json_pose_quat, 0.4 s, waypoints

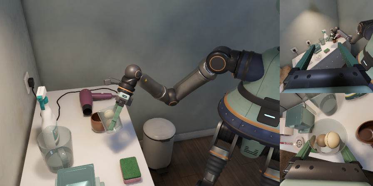R 410 -533 126, 63 -6 -77, -65 -60 -48, 75. L 326 69 426, 15 -98 -14, -98 -12 -16, 80. Camera 963 -95 729, -74 -41 -54, -50 86 3
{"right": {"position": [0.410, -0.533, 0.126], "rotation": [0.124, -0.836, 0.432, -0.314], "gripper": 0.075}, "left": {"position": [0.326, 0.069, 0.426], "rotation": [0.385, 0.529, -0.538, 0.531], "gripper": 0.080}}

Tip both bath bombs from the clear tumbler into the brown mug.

{"right": {"position": [0.410, -0.549, 0.128], "rotation": [0.207, -0.764, 0.524, -0.314], "gripper": 0.064}}
